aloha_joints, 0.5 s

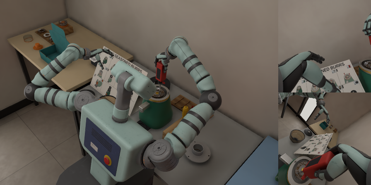R joints 122 32 -56 78 138 -94 21, 458 112 397, 3 -2 -100, 6 100 -1, 36, tips 13 14 104, 17 62 105, 3 63 106. L joints -48 65 95 133 131 -63 49, 332 402 358, 42 -46 -78, -91 -20 -36, 81, tips 13 10 103, 18 -89 104, 3 -89 105. Torso joints 161. Base. Camera -394 -603 1193, 53 54 -66, 72 -69 1
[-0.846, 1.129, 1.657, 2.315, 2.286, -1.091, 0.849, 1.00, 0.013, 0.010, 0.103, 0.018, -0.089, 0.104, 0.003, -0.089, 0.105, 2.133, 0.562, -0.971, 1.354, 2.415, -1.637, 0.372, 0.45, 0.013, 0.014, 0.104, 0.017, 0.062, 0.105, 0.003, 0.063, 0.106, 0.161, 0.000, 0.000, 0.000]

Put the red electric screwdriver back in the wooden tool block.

[-0.845, 1.131, 1.651, 2.314, 2.281, -1.088, 0.848, 1.00, 0.013, 0.010, 0.103, 0.018, -0.089, 0.104, 0.003, -0.089, 0.105, 2.146, 0.545, -0.969, 1.311, 2.448, -1.674, 0.344, 0.27, 0.016, 0.046, 0.093, 0.017, 0.041, 0.099, 0.004, 0.050, 0.102, 0.161, 0.000, 0.000, 0.000]
